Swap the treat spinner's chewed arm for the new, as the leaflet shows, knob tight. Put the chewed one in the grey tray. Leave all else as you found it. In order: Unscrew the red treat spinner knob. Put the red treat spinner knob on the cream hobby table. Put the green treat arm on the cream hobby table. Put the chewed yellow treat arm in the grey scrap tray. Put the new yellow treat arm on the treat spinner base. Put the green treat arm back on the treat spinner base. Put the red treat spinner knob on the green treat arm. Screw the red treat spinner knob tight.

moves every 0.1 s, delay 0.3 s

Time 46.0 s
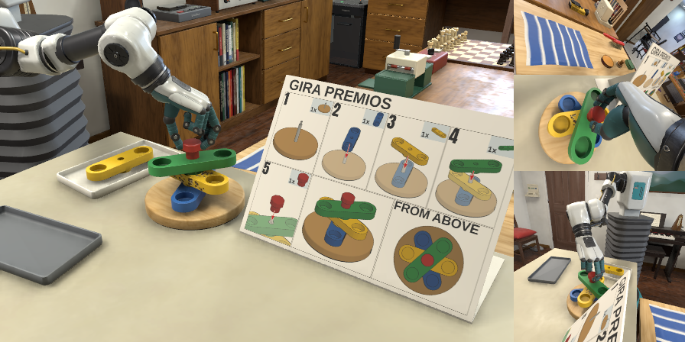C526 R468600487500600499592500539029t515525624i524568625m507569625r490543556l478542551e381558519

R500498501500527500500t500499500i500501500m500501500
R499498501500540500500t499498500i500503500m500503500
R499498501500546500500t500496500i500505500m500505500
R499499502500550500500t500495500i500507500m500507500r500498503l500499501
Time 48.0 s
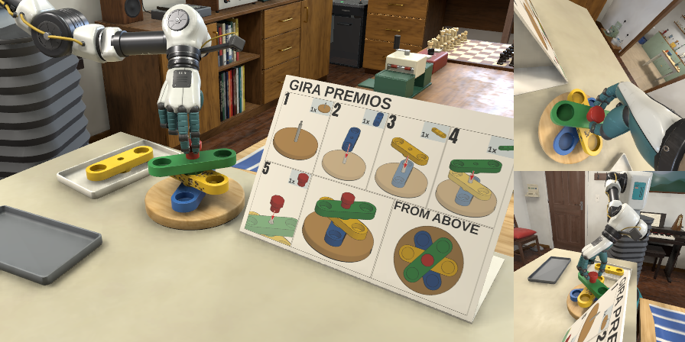C526 R468600487500600500499500400030t515524624i524569625m507570625r490541565l478539559e394559544

R498498500500451499500i499492498m500492497l501500498
R499498501500445499500t501517495i499492498m500492497r500500497l500500498
R499498501500442500500t500519495i499491498m500491497l500500498
R500498501500442500500t500521494i499490497r500501497l500500498
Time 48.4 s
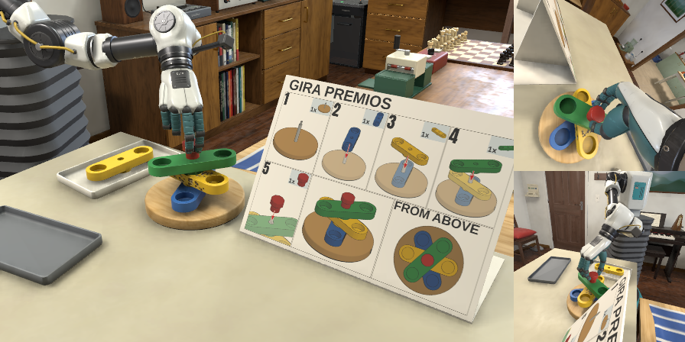C526 R468600487500600500539500408030t516524624i524569625m506569625r490540561l479540555e385568541

R500498501500443499500t500520494l500501498
R499498501500446499500i499490498r500501498l500501498
R500498501500448499500
R500498501501451500500
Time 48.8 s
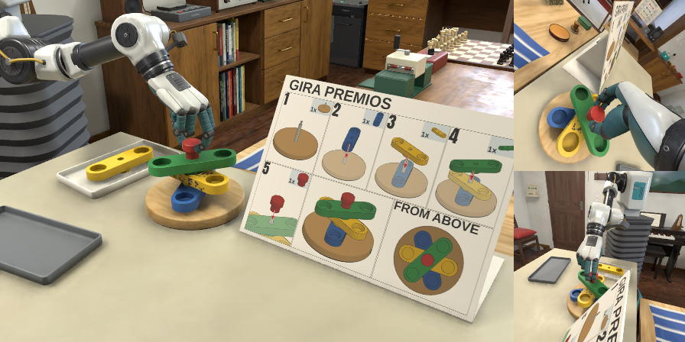C526 R468600487500600499596500473029t516524624i524569625m506569625r490541558l479540552e376571529

R500498501501454500500t499520495i499491498r499501499l500501499
R500498501501462500500
R500498502501476499500
R499498501501495500500t499512498i499495499m500496499
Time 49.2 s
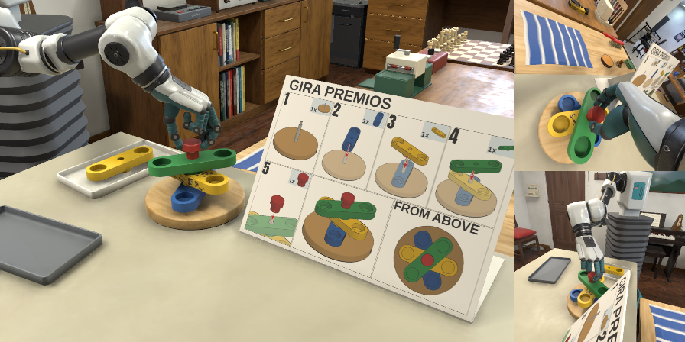C526 R468600487500600499592500539030t516524624i524568625m506569625r490542556l478541551e380560520

R499498501500518500500t500502500i499500500m500499500
R499498501500534500500t500499500i500502500m500502500
R499499501500543500500t500497500i500504500m500504500
R499499501501548500500t501495500i500506500m500506500r500500502l500499502
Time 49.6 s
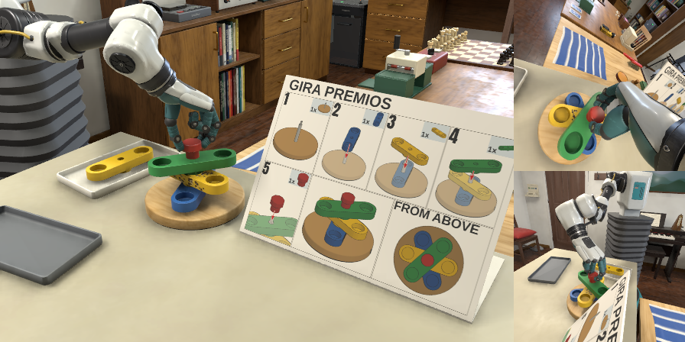C526 R468600487500600499593500536032t515522625i524569625m506569625r490542556l478542551e381557519

R500499502500552500500t500496500i500506500r500499504l500499503
R500498502500555500500i500503500
R499498502500557500500r500499506l501498505
R499498501499559500500l501499503
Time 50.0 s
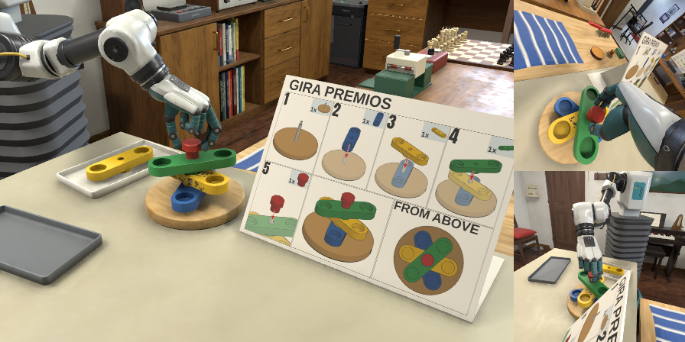C526 R468600487500600500598500480042t516518625i524575625m506575625r490542558l478541553e375569526

R500498501499559500500r500499505l500500503
R500498502499558501500r500500502l500500502
R499498501499555501500t500506500i500495500m500495500r500500502l501499503
R499497501499539501500t500511500i500490500m500490500
